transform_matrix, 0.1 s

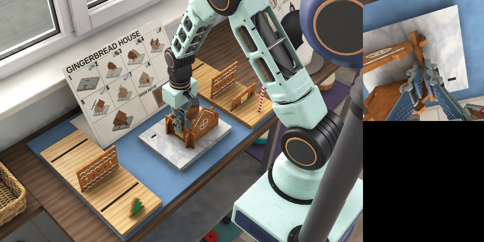R 471 -39 93, 0 0 -100, 0 100 0, 6. Base. Camera -178 627 1052, 49 -51 -71, -72 -70 0
matrix: -1.000 0.004 -0.001 0.471 0.004 1.000 -0.004 -0.039 0.001 -0.004 -1.000 0.093; gripper: 0.006
base: 0.000 0.000 0.000

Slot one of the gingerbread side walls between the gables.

matrix: -1.000 0.003 -0.001 0.471 0.004 1.000 -0.004 -0.039 0.001 -0.004 -1.000 0.092; gripper: 0.034
